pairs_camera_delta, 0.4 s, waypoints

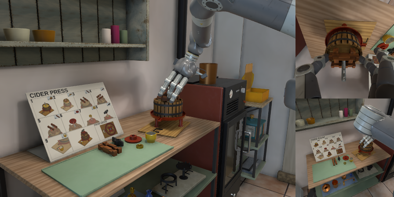R 126 -26 1156, -38 86 34, -44 15 -89, 86, tips 0 -58 176, 30 95 176, 0 52 178, -30 95 176. Camera 381, 0 -98 -20

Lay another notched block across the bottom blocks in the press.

position x=+0 y=+1 z=+0 rotation rx=+0.1 ry=+0.0 rz=-0.1 grip=+2 thumb thumb_x=+0 thumb_y=-2 thumb_z=+0 index index_x=+0 index_y=+0 index_z=+0 middle middle_x=+0 middle_y=+2 middle_z=+0 ring ring_x=+0 ring_y=+0 ring_z=+0
